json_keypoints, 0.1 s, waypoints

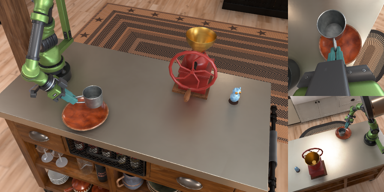R 238 -201 99, 46 34 -82, 59 -81 0, 7. Camera 788 -896 927, -23 68 -69, 94 33 1
{"arm": {"points": [182.8, -242.4, 196.9, 230.2, -190.3, 98.9, 246.2, -212.1, 98.8]}}

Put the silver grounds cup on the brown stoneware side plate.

{"arm": {"points": [163.4, -275.2, 184.9, 209.9, -223.0, 86.9, 222.7, -238.3, 86.8]}}
